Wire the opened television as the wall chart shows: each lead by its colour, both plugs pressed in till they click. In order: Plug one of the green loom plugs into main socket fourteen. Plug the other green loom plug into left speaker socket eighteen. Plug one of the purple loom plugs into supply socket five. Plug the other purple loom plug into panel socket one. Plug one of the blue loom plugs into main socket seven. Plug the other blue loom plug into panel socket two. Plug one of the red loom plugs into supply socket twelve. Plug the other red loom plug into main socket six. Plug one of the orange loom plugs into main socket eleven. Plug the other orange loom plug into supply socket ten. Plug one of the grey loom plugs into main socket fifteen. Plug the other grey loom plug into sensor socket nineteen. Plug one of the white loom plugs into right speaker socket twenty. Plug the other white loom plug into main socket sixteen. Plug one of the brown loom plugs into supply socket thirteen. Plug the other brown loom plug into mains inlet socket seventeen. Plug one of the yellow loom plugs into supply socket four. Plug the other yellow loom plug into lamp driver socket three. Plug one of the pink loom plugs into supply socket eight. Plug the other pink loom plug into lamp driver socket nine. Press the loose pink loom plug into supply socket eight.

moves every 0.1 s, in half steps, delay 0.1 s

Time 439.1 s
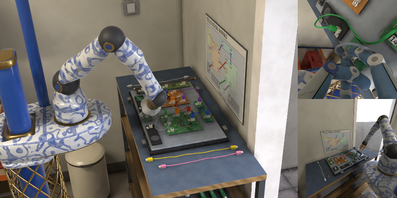C529 R478749661478567570521574436020t500528602i513503650m487502650e454635604

R497502506466502490500
R498502509458502489500
R498504509457504488500
R496504507456504486500
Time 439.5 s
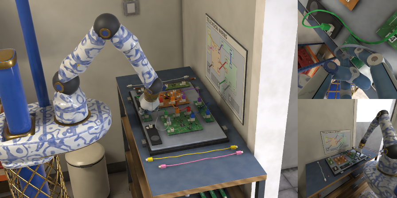C529 R478749661483583554524557421020t500528602i513502649m487501650e450627614

R496504507454502488500
R498502509454502488500
R498504509457502488500
R498504509460504488500
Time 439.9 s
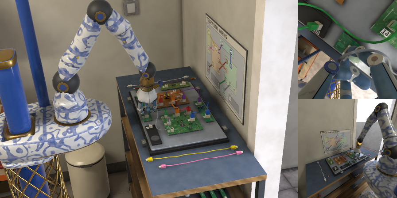C529 R478750662493597525526526407020t500528602i513502649m488502650e442620633

R498504509461504489500
R499504507471502493500
R500504503483500495500
R501506499496500499500
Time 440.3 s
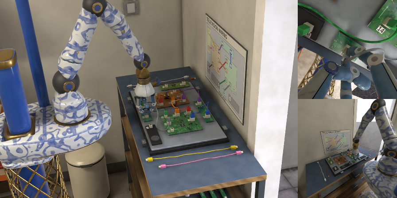C529 R477750663500600500525500403020t500528602i513502649m487503650e436619649

R501504499507500501500
hold
R500504497503498500500
R500504500501500501500
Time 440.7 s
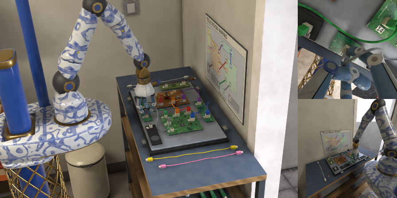C529 R477750663501600501525501403020t500528602i513503649m487503650e436618648

hold
hold
Rt500497506
Rt500489518
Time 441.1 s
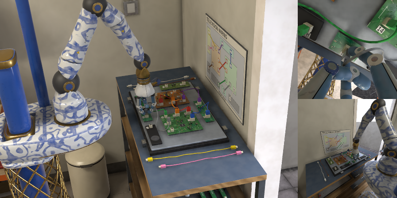C529 R477750663500600501525501403020t500528602i513503649m487503650e437618648

Rt500490518
Rt500492514
Rt500497507
Rt500498505
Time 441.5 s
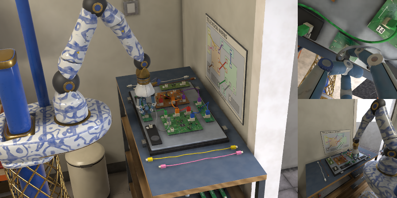C529 R477750663500600502525501403014t500519619i513502649m487503650e437618648

Rt500498504
hold
hold
hold
